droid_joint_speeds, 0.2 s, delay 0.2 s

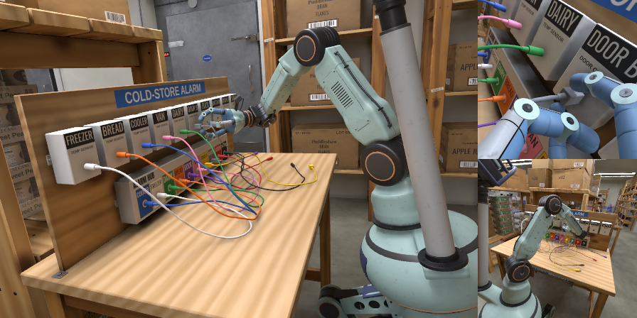R joints 32 17 107 99 91 -44, 542 -42 216, 60 80 -1, 80 -60 -1, 33, tips 0 28 101, 20 11 147, -19 11 146. Torso joints 81. Base. Camera 43 893 371, 37 -89 -26, -93 -36 -8

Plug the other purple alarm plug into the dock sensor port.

[0.26, 0.01, -0.04, -0.14, 0.11, 0.04, 0.76, 0.000, 0.000, 0.000, 0.000, 0.000, 0.000, 0.000, 0.000, 0.000, 0.000, 0.000, 0.000, 0.00]
